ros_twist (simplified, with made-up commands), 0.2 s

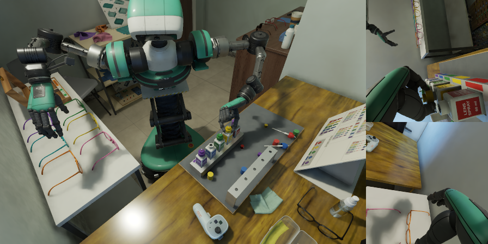R 443 -398 277, 0 0 -100, 100 0 0, 96, tips 15 -12 123, 21 106 124, 4 106 125, -13 107 122, -28 104 102. L 499 208 124, 75 -26 -61, 26 96 -9, 12, tips 15 -28 124, 15 -64 125, 7 -45 62, -10 -43 56, -22 -42 51. Base. Camera 987 -66 706, -70 12 -70, 22 97 -5

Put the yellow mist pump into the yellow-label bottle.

right_twist: {linear: {x: 0.000, y: 0.000, z: 0.000}, angular: {x: 0.00, y: 0.00, z: 0.00}}
right_gripper: {position: 0.096}
right_thumb: {thumb_x: 0.000, thumb_y: 0.000, thumb_z: 0.000}
right_index: {index_x: 0.000, index_y: 0.000, index_z: 0.000}
right_middle: {middle_x: 0.000, middle_y: 0.000, middle_z: 0.000}
right_ring: {ring_x: 0.000, ring_y: 0.000, ring_z: 0.000}
right_little: {little_x: 0.000, little_y: 0.000, little_z: 0.000}
left_twist: {linear: {x: 0.003, y: -0.003, z: -0.015}, angular: {x: -0.06, y: -0.19, z: 0.00}}
left_gripper: {position: 0.000}
left_thumb: {thumb_x: 0.000, thumb_y: 0.000, thumb_z: 0.000}
left_index: {index_x: 0.000, index_y: 0.000, index_z: 0.000}
left_middle: {middle_x: 0.000, middle_y: 0.000, middle_z: 0.000}
left_ring: {ring_x: 0.000, ring_y: 0.000, ring_z: 0.000}
left_little: {little_x: 0.000, little_y: 0.000, little_z: 0.000}
cmd_vel: {linear: {x: 0.000, y: 0.000}, angular: {z: 0.00}}
